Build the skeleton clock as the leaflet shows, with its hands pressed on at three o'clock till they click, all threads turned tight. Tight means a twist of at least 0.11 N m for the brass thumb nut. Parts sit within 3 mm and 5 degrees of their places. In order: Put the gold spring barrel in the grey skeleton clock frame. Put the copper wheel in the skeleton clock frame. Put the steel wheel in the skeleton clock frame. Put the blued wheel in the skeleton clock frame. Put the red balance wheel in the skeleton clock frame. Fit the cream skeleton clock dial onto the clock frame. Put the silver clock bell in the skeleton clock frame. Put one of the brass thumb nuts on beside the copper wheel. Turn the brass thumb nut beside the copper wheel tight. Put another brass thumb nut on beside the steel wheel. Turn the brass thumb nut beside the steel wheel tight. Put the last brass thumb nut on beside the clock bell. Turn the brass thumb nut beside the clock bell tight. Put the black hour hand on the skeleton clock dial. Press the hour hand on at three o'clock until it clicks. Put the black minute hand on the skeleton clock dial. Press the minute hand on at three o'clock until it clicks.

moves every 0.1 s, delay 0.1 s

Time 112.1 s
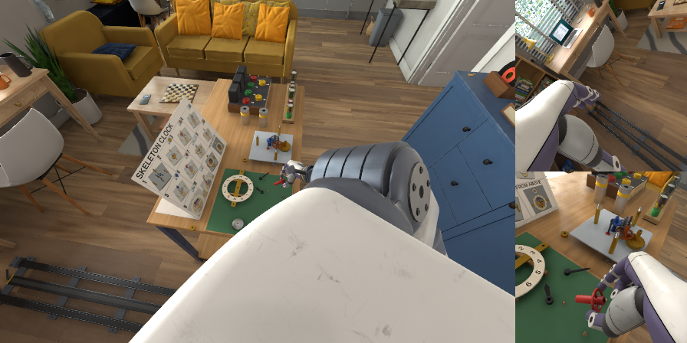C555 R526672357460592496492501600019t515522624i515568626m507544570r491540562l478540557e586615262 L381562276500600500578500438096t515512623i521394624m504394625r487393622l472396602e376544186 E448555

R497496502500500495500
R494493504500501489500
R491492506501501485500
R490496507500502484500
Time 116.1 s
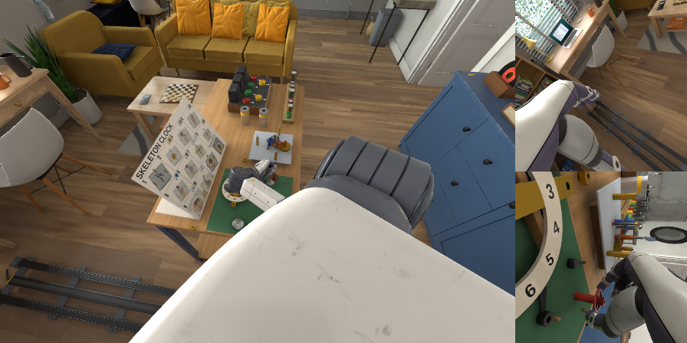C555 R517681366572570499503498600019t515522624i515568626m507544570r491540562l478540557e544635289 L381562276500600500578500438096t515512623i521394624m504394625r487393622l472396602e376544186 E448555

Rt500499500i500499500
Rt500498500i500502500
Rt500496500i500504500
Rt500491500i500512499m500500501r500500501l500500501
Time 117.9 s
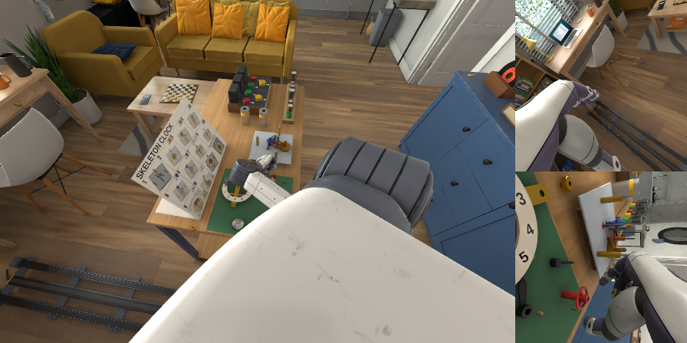C555 R517674366563577499500501600033t515514624i515579625m507543574r491540566l479539559e549634287 L381563276500600500578500438096t515512623i521394624m504394625r487393622l472396602e376544186 E448555

R502494500498497516500
R502495500498496516500
R503495500498496516500
R503495500499496516500
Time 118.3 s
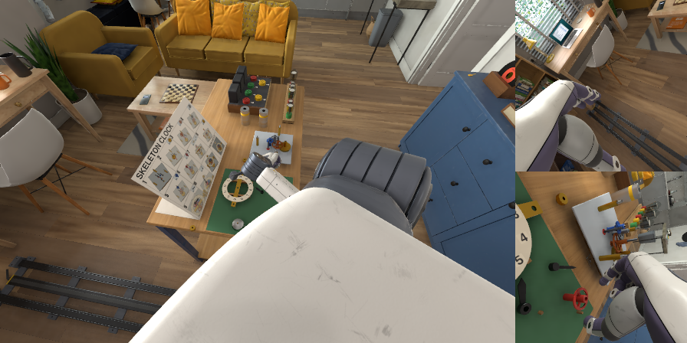C555 R517672366544590499495503600033t515514624i515579625m507543574r491540566l479539559e556633283 L381563276500600500578500438096t515512623i521394624m504394625r487393622l472396602e376544186 E448555

R503495500499496516500
R503495500499496516500
R503495500499496516500
R503496500500495517500
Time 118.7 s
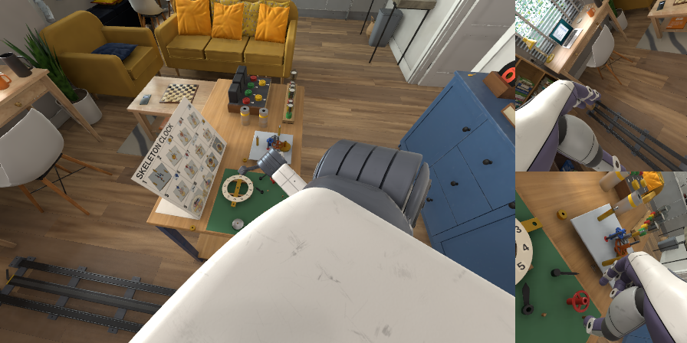C555 R517671366523597499488503599033t515514624i515579625m507543574r491540566l479539559e563630279 L380563276500600500578500438096t515512623i521394624m504394625r487393622l472396602e376544186 E448555

R504497499500495517500
R504497499500496513500
hold
R500500500500500502500
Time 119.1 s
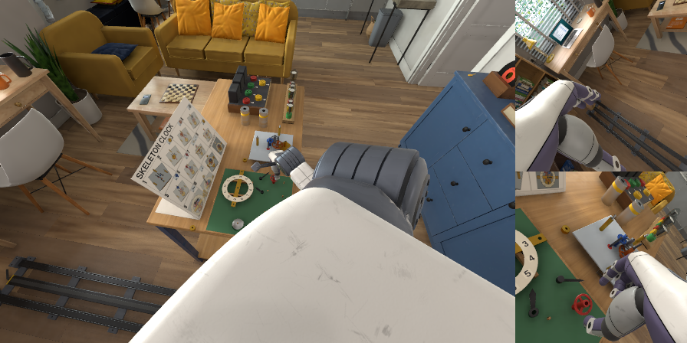C555 R518669366502600500482500598033t515514624i515579625m507543574r491540566l479539559e571627275 L380563276500600500578500438096t515512623i521394624m504394625r487393622l472396602e376544186 E448555

hold
hold
hold
Rt500497501i501504501m499500505
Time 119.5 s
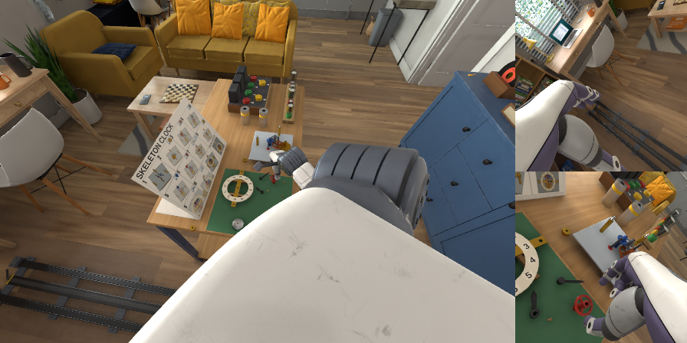C555 R518669366500600500482500598033t515514624i515579625m507543574r491540566l479539559e571627275 L381563276500600500578500438096t515512623i521394624m504394625r487393622l472396602e376544186 E448555

Rt500489501i503513501m499503522
Rt500481500i505519500m498525542
Rt500479498i506518499m500549542
Rt500484498i506513498m501557526
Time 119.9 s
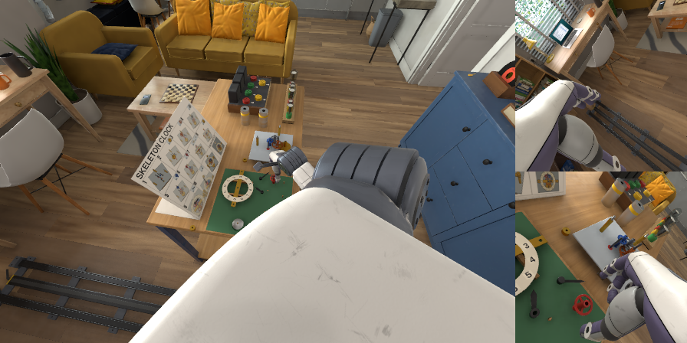C555 R518669366500600500482500598062t515499625i519596626m504556610r491540566l479539559e571627275 L381563276500600500578500438096t515512623i521394624m504394625r487393622l472396602e376544186 E448555

Rm502535507
Rm501518500
hold
hold
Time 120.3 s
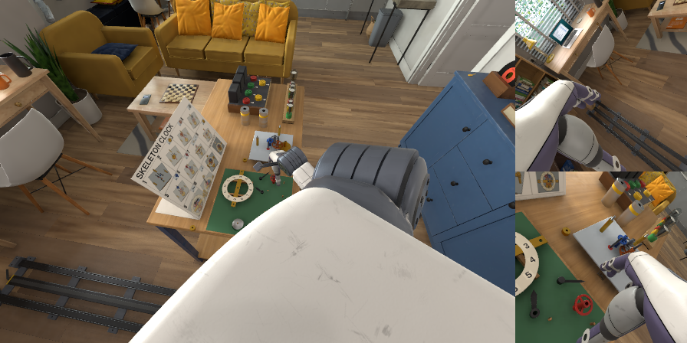C555 R518669366500600500482500598096t515488623i524605624m506605625r491540566l479539559e571627275 L381563276500600500578500438096t515512623i521394624m504394625r487393622l472396602e376544186 E448555

R500501500500496500500t500516501i500488501m500487500
R500503499500491500500t500517501m500487500
R501508500500488500500t500514501i500488500m500488500
R500510500500487500500t500513500i500490499m500488500
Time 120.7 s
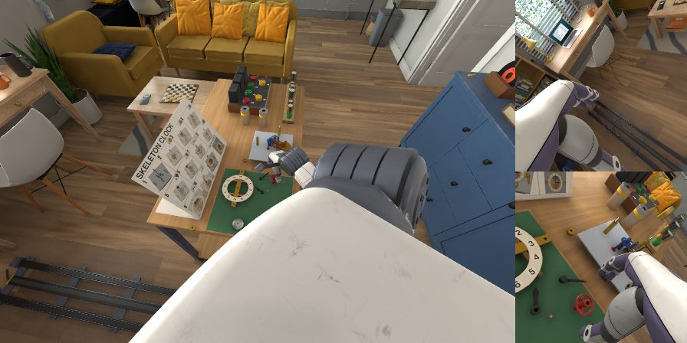C555 R518670365500600500474500597077t515503624i524594626m506594625r491540566l479539559e573625276 L381563276500600500578500438096t515512623i521394624m504394625r487393622l472396602e376544186 E448555

R501508500500491500500t500513500i500489500m500488500
Rt500506500i500488500m500488500
R500500500t500504500i500495500m500495500
Rt500498500i500499500m500499500
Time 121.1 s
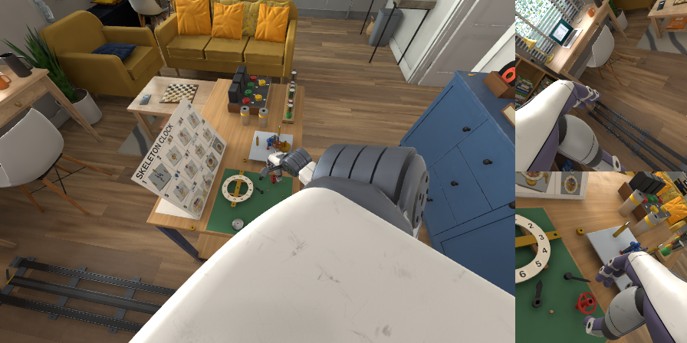C555 R518673365500600500464500593051t515514624i524580625m506580625r491540566l479539559e578622278 L380563276500600500578500438096t515512623i521394624m504394625r487393622l472396602e376544186 E448555

Rt500503500i500499500m500499500r499500499l500500499
Rt500502500i500498500m500498500r499500500l500499500
Rt500503500r500500499
R500501500t500501500r500500501l500500501
R500507500t500503500i500498500m500498500r500500499l500500499
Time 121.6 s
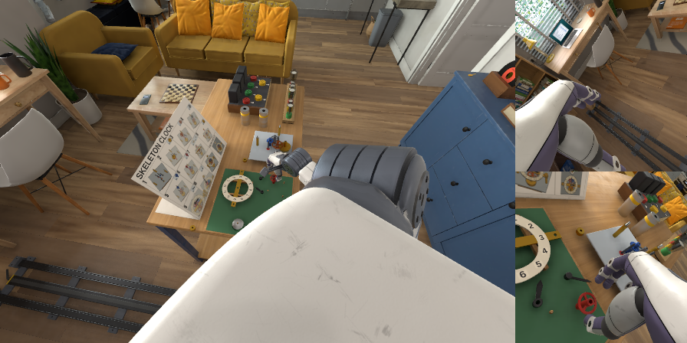C555 R518673365500600500464500593047t515516624i524578625m506578625r490540565l479539559e578622278 L380563276500600500578500438096t515512623i521394624m504394625r487393622l472396602e376544186 E448555

R500514500t501500500i500499500m500499500r500500501l500500501
R500517500t500499500
R500515500t500499500l500500501
R500511500
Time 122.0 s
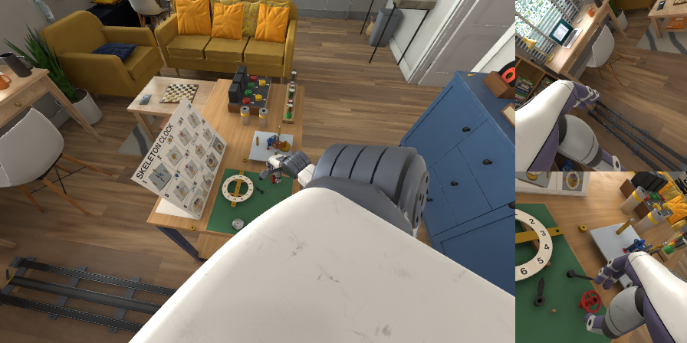C555 R518677365500600500464500593045t515517624i524577625m506577625r490540566l479539560e577623277 L381563276500600500578500438096t515512623i521394624m504394625r487393622l472396602e376544186 E448555

R500508500
R500504500
hold
hold
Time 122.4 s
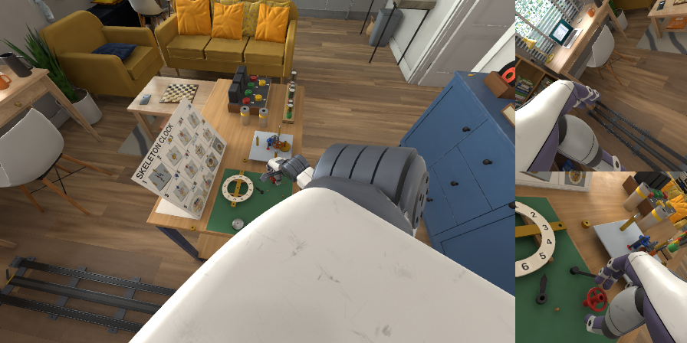C555 R518681365500600500464500593046t515516624i524577625m506577625r490540566l478539560e576624277 L381563276500600500578500438096t515512623i521394624m504394625r487393622l472396602e376544186 E448555

Rt500505500i500495500m500495500
hold
Rt500505500i500495500m500495500
Rt500504500i500495500m500495500
Rt500504500i500495500m500495500
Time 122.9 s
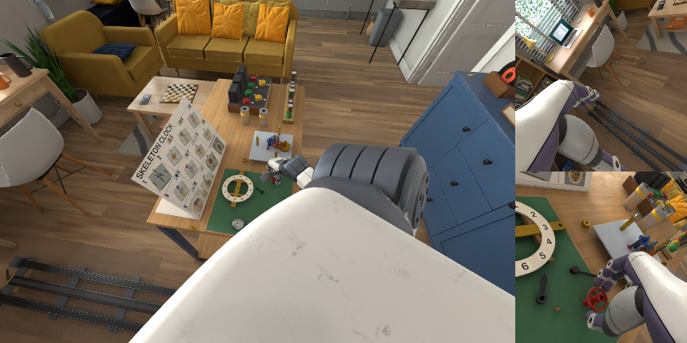C555 R518681365500600500464500593036t515521625i523572625m506572625r490540566l478539560e576624277 L381563276500600500578500438096t515512623i521394624m504394625r487393622l472396602e376544186 E448555

Rt500504500i500495500m500495500
Rt500501500i500499500m500499500
Rt500506498i500498499m500499499r500500499l501500499
Rt500509498i500497499m500498499r500500497l501500497
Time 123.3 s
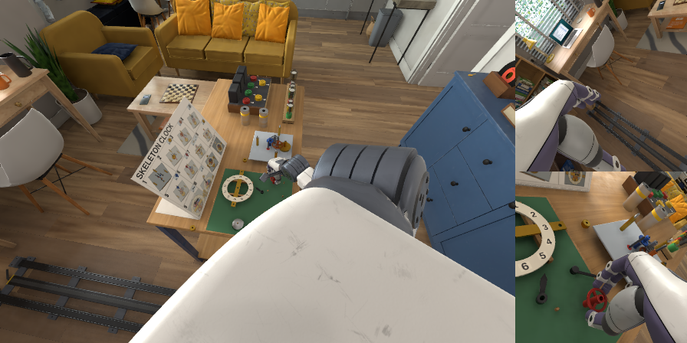C555 R518681365500600500464500593032t515522625i524569626m506568626r490540566l478539560e576624277 L381563276500600500578500438096t515512623i521394624m504394625r487393622l472396602e376544186 E448555

R500499501
R500497501i499495499m500496499r500500497l501500497
R500493500t501507499r500500497l501500497
R500491500r500500497
